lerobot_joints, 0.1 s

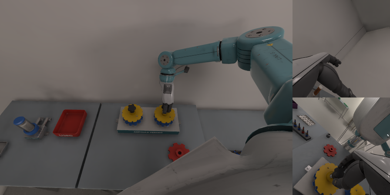R joints 80 50 -108 84 114 -77 -121, 379 -301 1013, 10 -6 -99, -83 54 -12, 33, tips 15 22 124, 21 70 125, 4 71 125. L joints -34 16 11 113 44 28 56, 364 375 1142, 92 -36 13, -31 -90 -29, 96, tips 15 12 123, 21 -106 124, 4 -106 125. Torso joints 496. Base. Head -28 51. Camera 89 -36 1547, 56 -30 -78, -47 -88 0
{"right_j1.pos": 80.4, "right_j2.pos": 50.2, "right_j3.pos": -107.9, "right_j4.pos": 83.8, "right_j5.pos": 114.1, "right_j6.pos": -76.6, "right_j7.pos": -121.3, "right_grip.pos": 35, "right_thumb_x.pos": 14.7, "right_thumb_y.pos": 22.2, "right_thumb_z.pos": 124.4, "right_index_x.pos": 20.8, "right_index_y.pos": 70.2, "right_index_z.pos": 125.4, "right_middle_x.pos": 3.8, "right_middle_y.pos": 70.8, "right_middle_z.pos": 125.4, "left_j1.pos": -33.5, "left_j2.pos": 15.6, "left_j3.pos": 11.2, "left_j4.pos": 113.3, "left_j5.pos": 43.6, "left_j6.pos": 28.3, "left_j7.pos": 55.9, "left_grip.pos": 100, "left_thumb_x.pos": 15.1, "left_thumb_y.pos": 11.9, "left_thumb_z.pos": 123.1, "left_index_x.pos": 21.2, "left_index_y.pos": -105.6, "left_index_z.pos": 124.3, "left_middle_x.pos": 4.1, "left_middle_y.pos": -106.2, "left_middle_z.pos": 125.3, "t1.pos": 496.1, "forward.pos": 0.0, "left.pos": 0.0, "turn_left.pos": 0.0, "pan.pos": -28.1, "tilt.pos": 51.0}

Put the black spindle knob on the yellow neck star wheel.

{"right_j1.pos": 79.6, "right_j2.pos": 49.5, "right_j3.pos": -108.0, "right_j4.pos": 82.5, "right_j5.pos": 113.8, "right_j6.pos": -76.5, "right_j7.pos": -121.7, "right_grip.pos": 19, "right_thumb_x.pos": 15.9, "right_thumb_y.pos": 37.6, "right_thumb_z.pos": 121.2, "right_index_x.pos": 20.3, "right_index_y.pos": 59.6, "right_index_z.pos": 123.1, "right_middle_x.pos": 4.1, "right_middle_y.pos": 66.5, "right_middle_z.pos": 123.9, "left_j1.pos": -33.5, "left_j2.pos": 15.6, "left_j3.pos": 11.2, "left_j4.pos": 113.3, "left_j5.pos": 43.7, "left_j6.pos": 28.3, "left_j7.pos": 55.9, "left_grip.pos": 100, "left_thumb_x.pos": 15.1, "left_thumb_y.pos": 11.9, "left_thumb_z.pos": 123.1, "left_index_x.pos": 21.2, "left_index_y.pos": -105.6, "left_index_z.pos": 124.3, "left_middle_x.pos": 4.1, "left_middle_y.pos": -106.1, "left_middle_z.pos": 125.3, "t1.pos": 496.1, "forward.pos": 0.1, "left.pos": 0.1, "turn_left.pos": 0.0, "pan.pos": -28.0, "tilt.pos": 51.0}
